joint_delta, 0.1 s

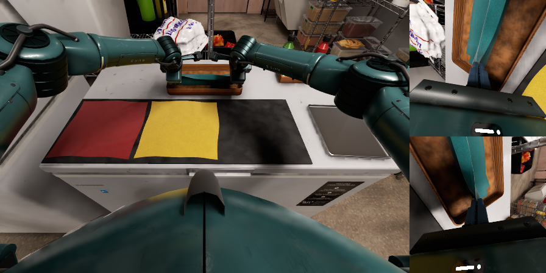R joints 82 14 -95 53 -123 53 143, 723 -114 895, 62 -1 -78, 78 0 62, 2. L joints 92 10 -119 52 -104 42 148, 725 103 895, 63 0 -78, -78 0 -63, 2. Torso joints 376. Base. Head 0 52. Camera 104 0 1297, 61 0 -79, 0 -100 0

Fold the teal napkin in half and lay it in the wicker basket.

R495501504502520517487503 L493502507501523516478498 B500500500 E500500
